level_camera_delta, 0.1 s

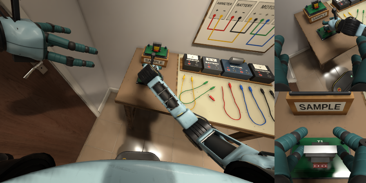R 89 461 481, 20 60 78, 97 0 -24, 40, tips 19 -28 131, 19 28 131, -19 35 132, -19 -34 132. L -168 175 270, 54 57 62, 73 4 -68, 112, tips 19 66 131, 19 -66 131, -19 -66 131, -19 66 131. Base. Camera 556, 0 83 56, 100 0 0

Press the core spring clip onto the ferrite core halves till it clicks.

R500502499500500500501i500501500m500455482r500544483 L500500500500500500500 B500500500
